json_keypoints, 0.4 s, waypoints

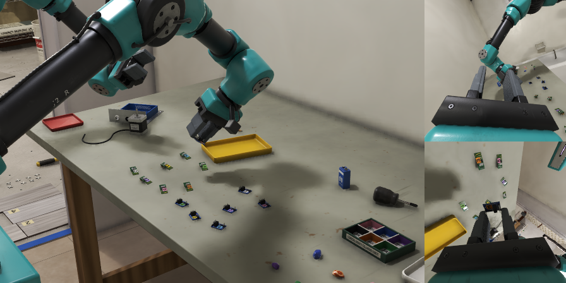R 643 22 115, -52 42 -74, -81 2 58, 25. L 622 230 246, 15 -91 39, -74 -36 -57, 36. Camera -104 -1167 660, 51 77 -38, 82 -57 -4
{"right": {"points": [705.6, -29.0, 204.3, 661.3, 21.5, 102.2, 624.6, 22.3, 128.7]}, "left": {"points": [604.3, 338.8, 199.6, 601.2, 219.5, 230.1, 642.3, 239.6, 262.0]}}

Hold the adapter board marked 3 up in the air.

{"right": {"points": [722.2, -28.4, 217.5, 666.4, 36.8, 131.1, 643.3, 47.7, 164.3]}, "left": {"points": [616.2, 328.3, 206.7, 613.2, 209.0, 237.3, 654.2, 229.1, 269.1]}}
